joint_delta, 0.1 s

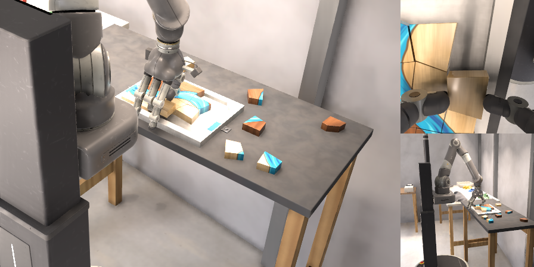R joints -48 26 -49 139 36 35 129, 405 21 53, 0 3 -100, -100 -5 -1, 38, tips 0 -32 158, 30 95 176, 0 28 160, -30 95 176. Torso joints 770. Base. Camera -679 -729 926, 70 40 -59, 55 -83 9

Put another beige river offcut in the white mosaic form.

R514511517496520494488485t500507498i500500500m500489496r500500500 B500500500
